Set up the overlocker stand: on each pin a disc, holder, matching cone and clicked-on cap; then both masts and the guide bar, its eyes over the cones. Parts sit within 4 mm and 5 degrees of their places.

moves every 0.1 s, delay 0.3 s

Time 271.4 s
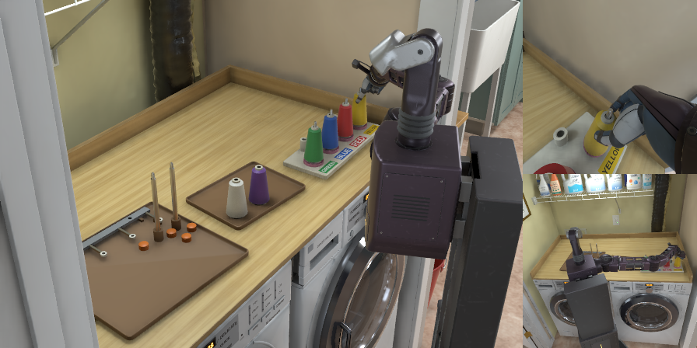C531 R574733750462591514531499595020t514516604i513560605m505538553r491536547l482535543e606688657

Rt500498500i500502500
Rt500496500i500504500
Rt499491500i500512499m500499502r500500501l500500501
Rt499490500m500500505r500500503l501498503
Rt499495500i500507499m500499506r500499503l500499503
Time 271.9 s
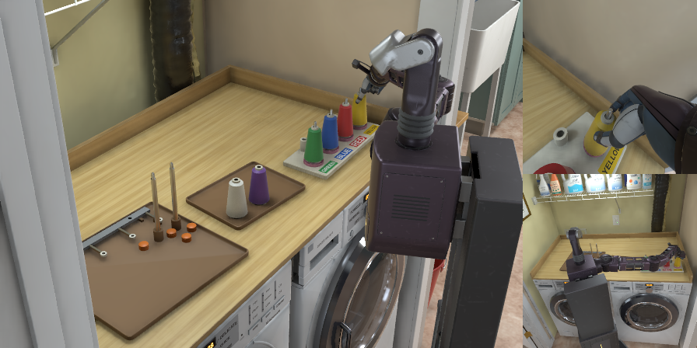C531 R574733750462591514531499595023t515513604i513562606m505538553r491536547l482535543e606688657

Rt499500500m500500505r500498505l501498503
R499493498m500500504r500499503l500499504
R499483498m500500503r500500503
R496473496500499500500r500500502
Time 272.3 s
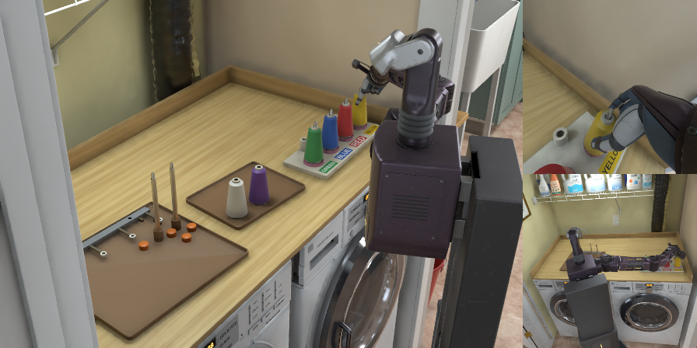C531 R574733750462591514531499595037t513505604i513572605m505537558r491535550l482534545e606688657

R491468493500497500500l501500501
R480469486500494499500r500500501l501500501
R467475477501491498500r500500501
R456480470501488498500l500500501
